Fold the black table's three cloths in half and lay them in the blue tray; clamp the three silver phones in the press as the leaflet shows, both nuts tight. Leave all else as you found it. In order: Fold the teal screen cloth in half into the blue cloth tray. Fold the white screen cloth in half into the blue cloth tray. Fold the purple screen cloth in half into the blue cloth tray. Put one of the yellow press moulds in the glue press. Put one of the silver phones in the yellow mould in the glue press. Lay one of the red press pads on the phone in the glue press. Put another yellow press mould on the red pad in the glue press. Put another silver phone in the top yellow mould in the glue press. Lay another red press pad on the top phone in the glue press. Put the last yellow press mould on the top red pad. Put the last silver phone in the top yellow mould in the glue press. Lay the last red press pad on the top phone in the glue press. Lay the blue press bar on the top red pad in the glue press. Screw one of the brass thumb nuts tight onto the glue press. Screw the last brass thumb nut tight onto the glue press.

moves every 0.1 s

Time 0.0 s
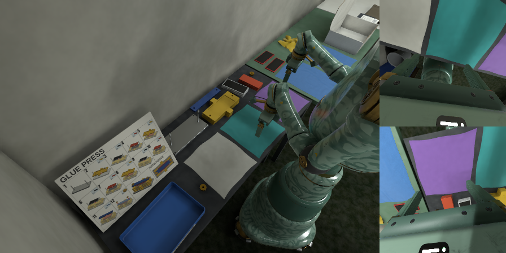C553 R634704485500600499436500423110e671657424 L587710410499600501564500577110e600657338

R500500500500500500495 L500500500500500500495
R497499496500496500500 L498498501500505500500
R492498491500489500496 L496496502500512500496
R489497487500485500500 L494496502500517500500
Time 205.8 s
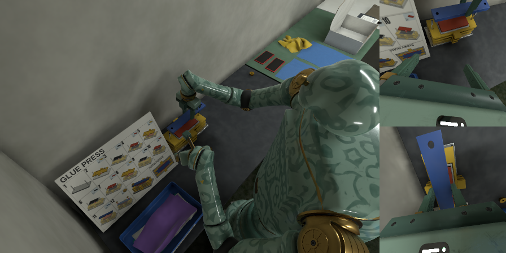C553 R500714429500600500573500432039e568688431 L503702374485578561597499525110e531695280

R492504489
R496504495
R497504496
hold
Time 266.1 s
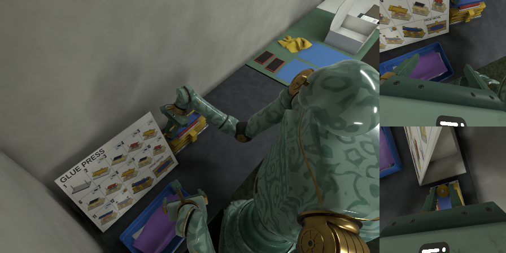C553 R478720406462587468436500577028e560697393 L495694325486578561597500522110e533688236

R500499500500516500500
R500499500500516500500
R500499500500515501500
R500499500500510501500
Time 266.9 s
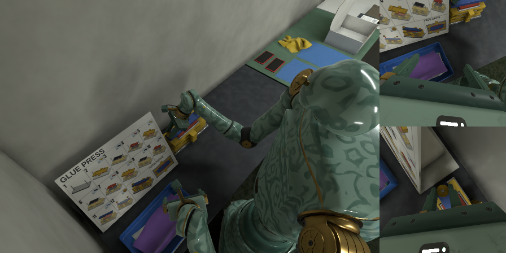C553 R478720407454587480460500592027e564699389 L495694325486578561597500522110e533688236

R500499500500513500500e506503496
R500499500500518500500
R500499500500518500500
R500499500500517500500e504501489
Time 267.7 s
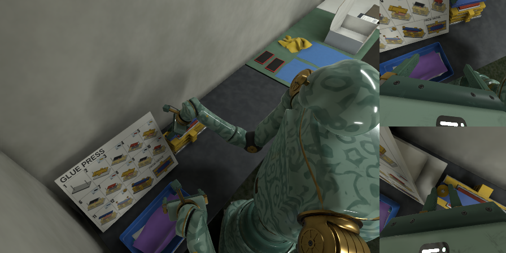C553 R478721407451587504508500600027e568701383 L495694325486578561597500522110e533688236

R500499500500516500500e502501501
R500499500499516501500e501500499
R500499500499516501500e500499496
R500499500500516500500e499499498
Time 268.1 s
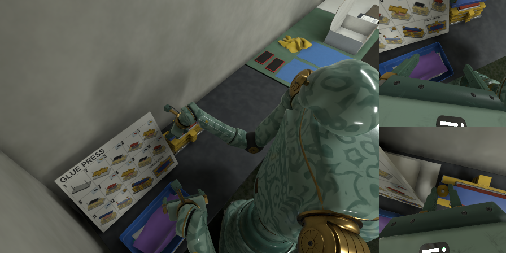C553 R478721407453587516533500595027e568701383 L495694325486578561597500522110e534688236

R500499500500516500500e497499499
R500499500500516500500e496499498
R500499500500516501500e496498501
R500499499500513501500e497498504
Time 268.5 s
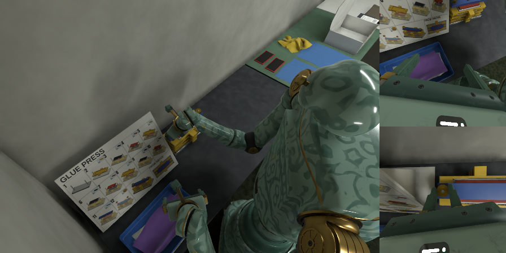C553 R478721408459587528555500583027e567700383 L495694325486578561597500522110e533688236

hold
R500499499499501500500
hold
hold
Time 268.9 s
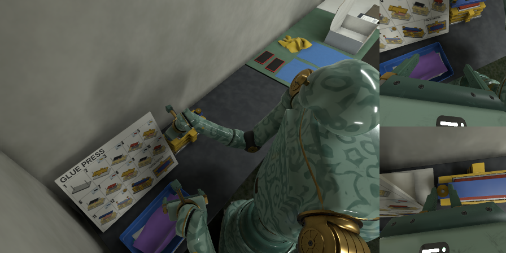C553 R478721408461587530560500580027e566700384 L495694325486578561597500522110e534688236

R500499499500500500513
hold
hold
hold
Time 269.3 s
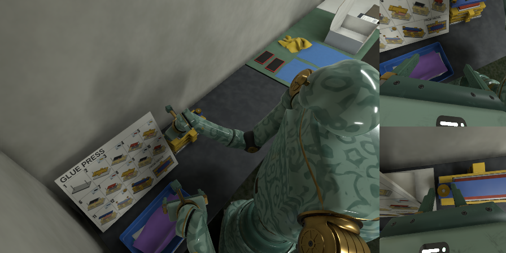C553 R478720407461587530560499580040e566700383 L495694325486578561597500522110e534688236

R501500500499496500500
R501500500500488500500
R500500500500483500500
R500500500500481500500
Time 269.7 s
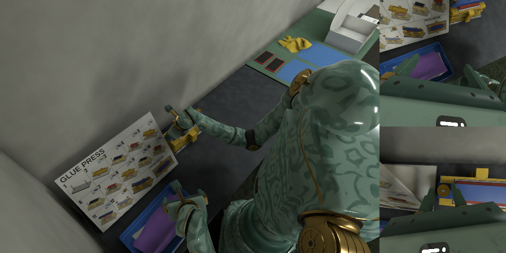C553 R478721407456587522544500590040e568701386 L495694325486578561597500522110e534688236

R500500500500481500500
R500499500500481500500
R500499499500481500500
R501500499499481500500
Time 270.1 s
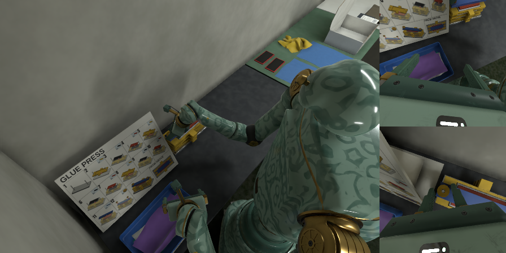C553 R478721407451587508516499599040e570702393 L495694325486578561597500522110e534688236

R501500500499481500500
R500499500500481500500e499500506
R500499499500481500500e496499496
R500500499500481500500e495498495
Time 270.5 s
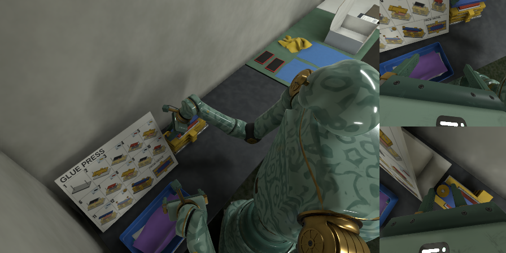C553 R478720407451587493486500599040e570702396 L495694325486578561597500522110e533688236

R501500499500481500500e493497496
R501500500500481500500e492497498
R501500500500481500500e491496500
R500499499500481500500e490495501
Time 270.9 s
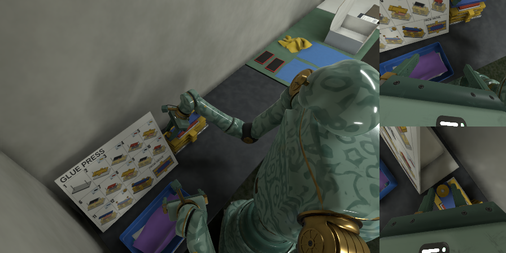C553 R478721407455587479458500591040e566700395 L495694325486578561597500522110e533688236

R501499499500481500500e489494502
R501499499500481500500e488493503
R501500500500481500500e488493505
R500500500500481500500e487492506
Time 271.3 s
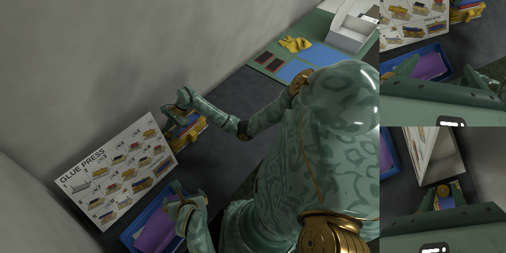C553 R478721406463587466433500574040e561697396 L495694325486578561597500522110e534688236

R500499500501481500500e487492506
R501499500501481500500e487491507
R502500499500481499500e488490507
R501500499500481499500e487490507
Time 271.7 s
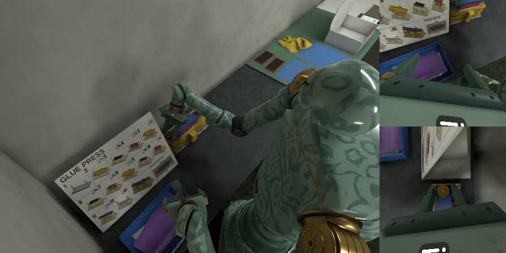C553 R479721406475587457414500551040e556693399 L495694325486578561597500522110e534688236

R501499500500485500500
R501499500500492500500e495496503
hold
hold
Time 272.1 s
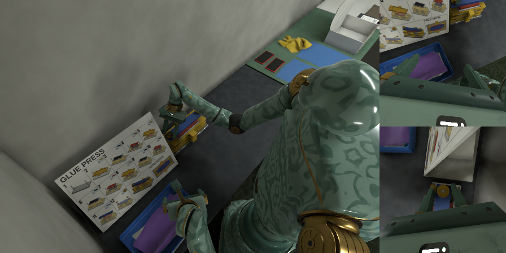C553 R479720406480587455409500542040e553691401 L495694325486578561597500522110e533688236

hold
R500500501500500500476
hold
hold
hold
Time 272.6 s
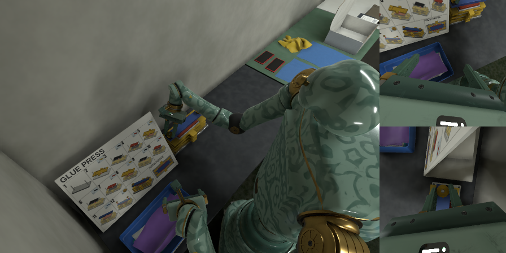C553 R479721406480587455409500542028e553691401 L495694325486578561597500522110e533688236

Re502501503
R500499500e505501510
Re507501515
Re507501516
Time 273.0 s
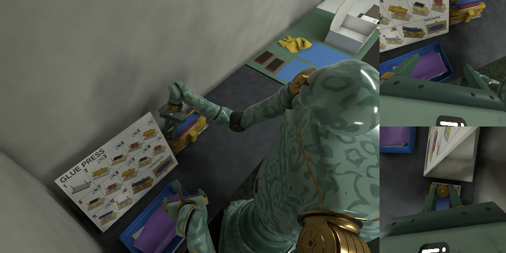C553 R479721406479587455409500542028e554691404 L495694325486578561597500522110e533688236

R500499500500505500500
R500499500500512500500
R500499500500517500500
R500499500500518501500
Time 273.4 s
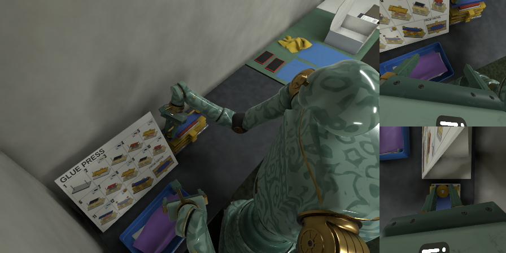C553 R479721406473587459417501556028e557694402 L495694325486578561597500522110e533688236

R500499500500518501500
R500499500500517500500
R500499500500517500500
R500499500500518500500
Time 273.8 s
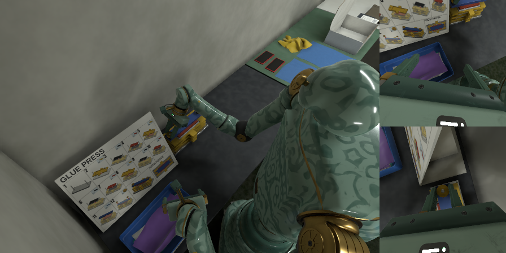C553 R478721406463587468435500576028e560697393 L495694325486578561597500522110e533688236

R500499500500518501500
R500499500500517501500
R500499500500517500500e505501482
R500499500500514500500
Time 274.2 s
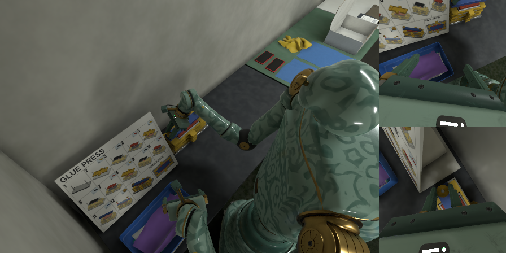C553 R478721406455587479459500591027e561698384 L495694325486578561597500522110e533688236

R501499500500508500500e506503500
Re508506516
R501499500e510507525
R501499500500500500500e510505527
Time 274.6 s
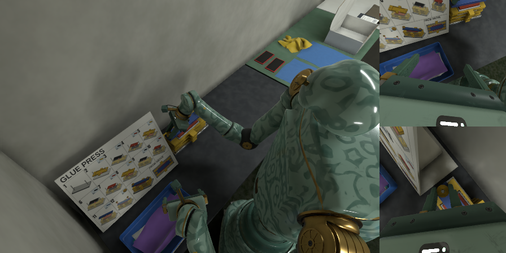C553 R478721407454587483466500594027e564700388 L495694325486578561597500522110e533688236

R501499500500507500500e509504515
R501499500500517500500
R501499500500520500500
R501499500500518500500
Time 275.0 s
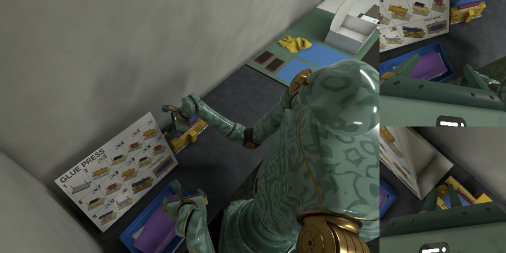C553 R478721407451587493486500599027e567701387 L495694325486578561597500522110e533688236

R501499500500517500500e503501488
R501499500500518500500e504502496
R501499500500518500500e504502499
R501499500500517501500e503501499
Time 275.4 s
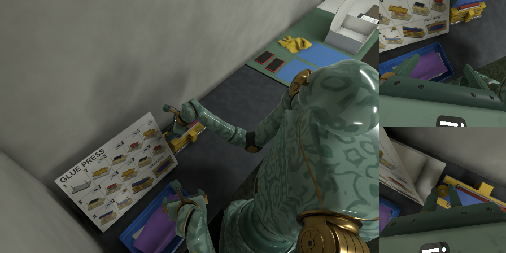C553 R478721407451587507513500599027e568701384 L495694325486578561597500522110e533688236

R501499500500517501500
R501499500500517500500e499499495
R501499500500517500500e499500502
R501499500500517500500e498499505
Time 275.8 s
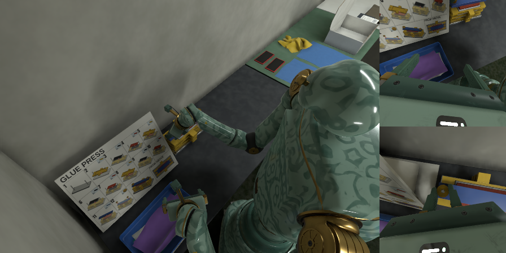C553 R478721407454587520539500592027e568701382 L495694325486578561597500522110e533688236

R501499500500517500500e496499505
R501499499500517500500
R501499499500512500500
hold
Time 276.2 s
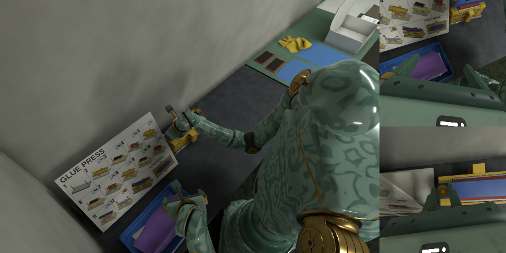C553 R478721408461587530560500580027e566700382 L495694325486578561597500522110e533688236

hold
R501499499500499500513
hold
hold
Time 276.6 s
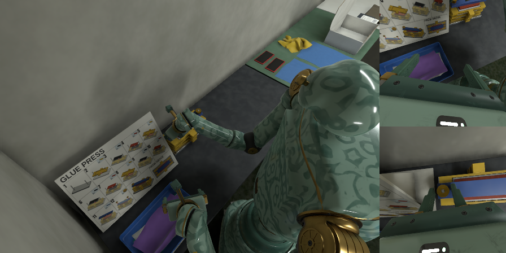C553 R478721407460587530560500580040e566700382 L495694325486578561597500522110e533688236

R500500500500500500500
hold
R500500500500493500500
R501500500500485500500e506504514
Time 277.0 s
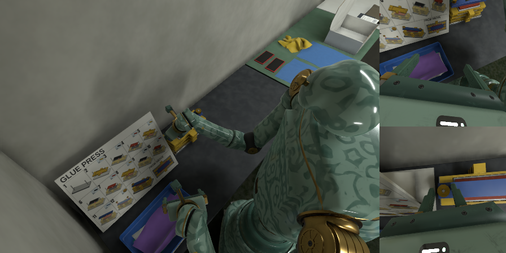C553 R478721407459587528556500583040e567700382 L495694325486578561597500522110e533688236

R501499500500482500500
R500499500500481500500
R499499499500480500500
R500500499499481500500
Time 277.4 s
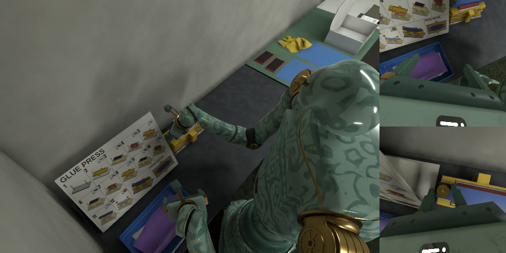C553 R478721407453587516530499595040e569702389 L495694325486578561597500522110e533688236

R501500500499481500500
R501499500500481500500
R500499499500481500500e500499510
R500500499500481500500e498498500
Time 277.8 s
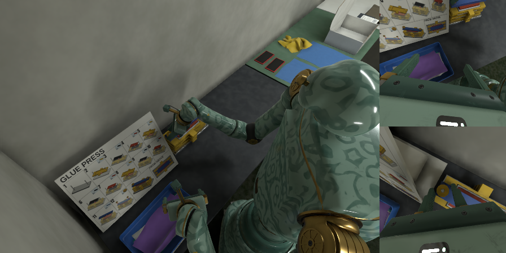C553 R478721407451587501501500600040e570702395 L495694325486578561597500522110e533688236

R500500499500481500500e495498495
R500499499500481500500e493498496
R501499500500481500500e492497498
R501500500500481500500e492496499
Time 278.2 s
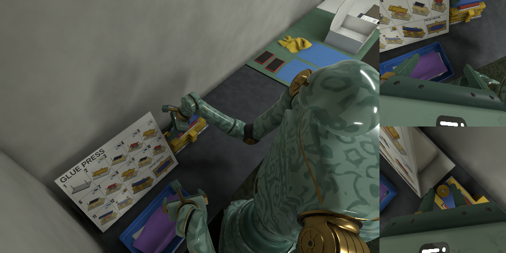C553 R478721407453587486472500596040e568701394 L495694325486578561597500522110e533688236

R501500499500481500500e490495500
R501500499500481500500e489494502
R500499500500481500500e489494503
R500500500500481500500e488493504
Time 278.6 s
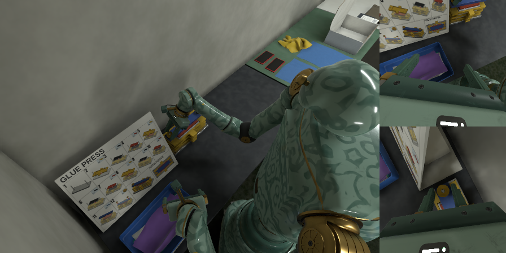C553 R478721406458587473445500584040e563699395 L495694325486578561597500522110e534688236

R501500500500481500500e488493505
R501499499500481499500e488492506
R501499499500481499500e488491507
R501499500501481500500e488491507
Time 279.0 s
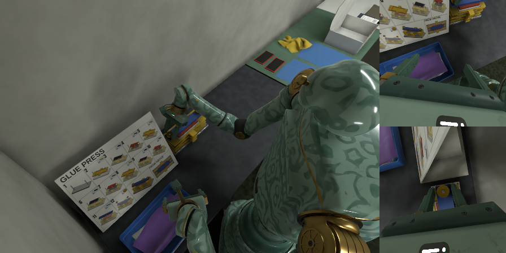C553 R478721406469587462423501564040e558695397 L495694325486578561597500522110e533688236

R501500500500481500500e488491507
R501500500500482500500e488491507
R501499500500488500500
R501499500500495500500
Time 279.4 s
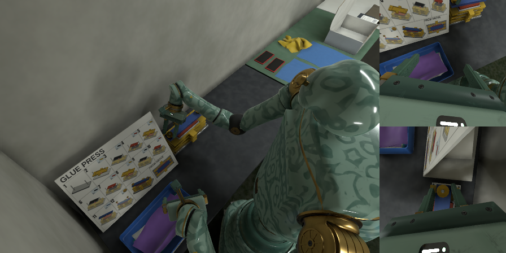C553 R479721406479587455410500543040e553691400 L495694325486578561597500522110e533688236

hold
hold
R500500500500500500476
hold
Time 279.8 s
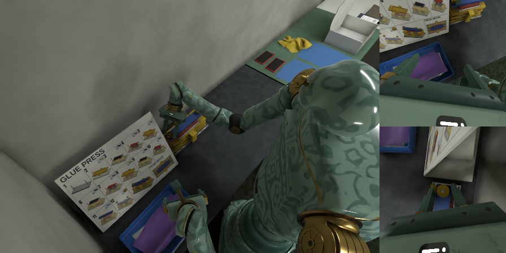C553 R479721406479587455409500542040e553691401 L495694325486578561597500522110e533688236

hold
hold
hold
R500499500e503501506
Re506501513
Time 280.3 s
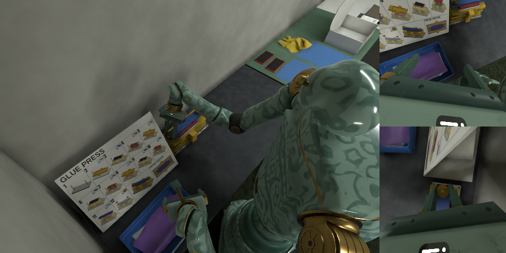C553 R479721406479587455409500542028e553691402 L495694325486578561597500522110e533688236

Re507501516
R500499500500504500500
R500499500500511500500
R500499500500515500500
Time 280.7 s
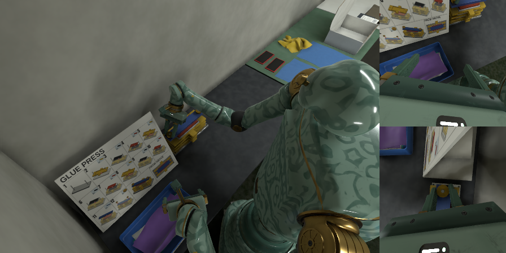C553 R479721406476587457413500549028e556693404 L495694325486578561597500522110e533688236

R500499500500516500500
R500499500500517500500
R500499500500517501500
R500499500500516501500
